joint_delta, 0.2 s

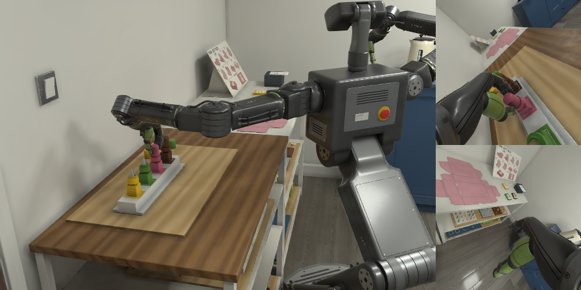R joints -1 114 33 122 -77 74 -136, 382 -306 314, 0 0 -100, 100 0 0, 96, tips 15 -12 123, 21 106 124, 4 106 125, -13 107 122, -28 104 102. L joints 90 110 -86 64 133 -92 -89, 218 654 136, 11 -8 -99, -72 68 -13, 23, tips 14 -26 124, 24 -65 125, 6 -64 125, -10 -43 56, -22 -41 51. Torso joints 342. Base. Camera -1220 925 707, 88 -31 -36, -34 -94 -3

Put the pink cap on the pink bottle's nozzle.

R500501500500500500500500 L501500493502502505497485t500490498i499506498m500505498r500500500l501501501 B500500500
